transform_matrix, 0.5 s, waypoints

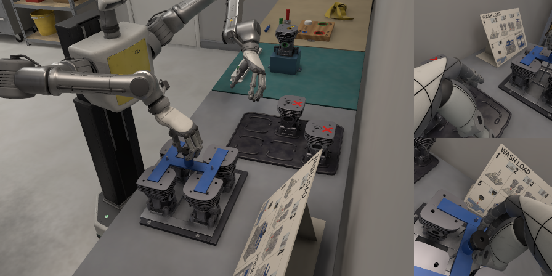R 614 -297 196, -1 -1 -100, 100 6 -1, 32, tips 15 29 134, 25 78 136, 7 76 135, -11 72 131. L 592 79 204, -20 -54 -82, -94 35 0, 104, tips 9 10 133, 24 -110 136, 6 -112 136, -11 -112 132. Base. Camera 1187 -965 885, -48 65 -59, 83 55 -6
right matrix: -0.061 0.998 -0.009 0.614 0.998 0.060 -0.013 -0.297 -0.012 -0.010 -1.000 0.196; gripper: 0.032; thumb: 0.015 0.029 0.134; index: 0.025 0.078 0.136; middle: 0.007 0.076 0.135; ring: -0.011 0.072 0.131
left matrix: -0.289 -0.937 -0.196 0.592 -0.768 0.349 -0.537 0.079 0.572 -0.005 -0.820 0.204; gripper: 0.104; thumb: 0.009 0.010 0.133; index: 0.024 -0.110 0.136; middle: 0.006 -0.112 0.136; ring: -0.011 -0.112 0.132
base: 0.000 0.000 0.000

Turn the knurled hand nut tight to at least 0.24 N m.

right matrix: -0.026 1.000 -0.003 0.613 1.000 0.026 -0.002 -0.295 -0.002 -0.003 -1.000 0.197; gripper: 0.014; thumb: 0.018 0.055 0.125; index: 0.023 0.061 0.132; middle: 0.007 0.069 0.133; ring: -0.012 0.071 0.132
left matrix: -0.288 -0.937 -0.196 0.591 -0.767 0.349 -0.539 0.080 0.573 -0.005 -0.819 0.204; thumb: 0.008 0.011 0.133; index: 0.024 -0.112 0.135; middle: 0.006 -0.111 0.136
